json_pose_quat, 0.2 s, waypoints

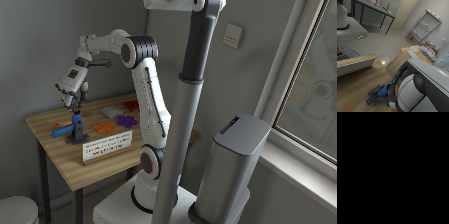R 582 -87 166, 0 -7 -100, -19 98 -7, 2, tips 26 50 155, 26 82 157, 9 64 88, -14 61 79, -31 60 72. Base. Camera -293 641 859, 42 -75 -50, -81 -56 16
{"arm": {"position": [0.582, -0.087, 0.166], "rotation": [0.002, 0.093, -0.995, 0.033], "gripper": 0.002, "thumb": [0.026, 0.050, 0.155], "index": [0.026, 0.082, 0.157], "middle": [0.009, 0.064, 0.088], "ring": [-0.014, 0.061, 0.079], "little": [-0.031, 0.060, 0.072]}, "base": [0.000, 0.000, 0.000]}

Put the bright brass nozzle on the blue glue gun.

{"arm": {"position": [0.582, -0.087, 0.165], "rotation": [0.000, 0.093, -0.994, 0.050], "gripper": 0.000, "thumb": [0.027, 0.056, 0.152], "index": [0.027, 0.075, 0.154], "middle": [0.009, 0.064, 0.089], "little": [-0.030, 0.059, 0.072]}}
